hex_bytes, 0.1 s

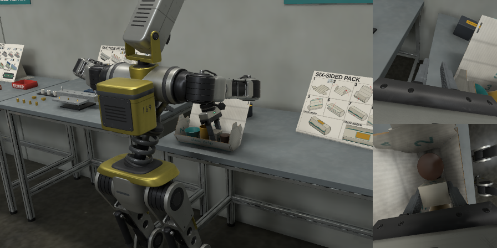R 91 695 1789, 22 97 -14, -55 0 -83, 52. L -124 610 1962, 47 50 72, 84 0 -55, 26. Base. Camera 1545, -2 33 94, 100 6 0

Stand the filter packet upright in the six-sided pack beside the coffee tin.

8008008008008008006A9800800800800800800C30800800800
